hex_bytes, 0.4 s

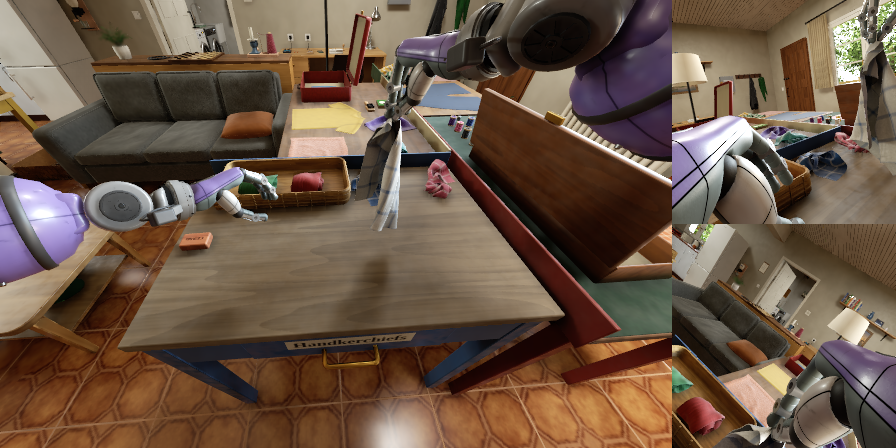R 98 132 399, -18 90 39, -38 -43 82, 0, tips 13 42 124, 22 48 125, 4 51 125, -12 47 122. L -146 304 359, 61 77 20, -28 44 -85, 33, tips 15 -23 124, 21 -70 125, 4 -71 125, -12 -71 121. Base. Head -5 45. Camera 1265, 0 71 71, 100 0 0

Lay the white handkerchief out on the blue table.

800800800800800800FFF8008008008008008008008008008008008008D27CF88E9409F25E0A5F8007FF80C8007ED804800800800800800800800800800800800
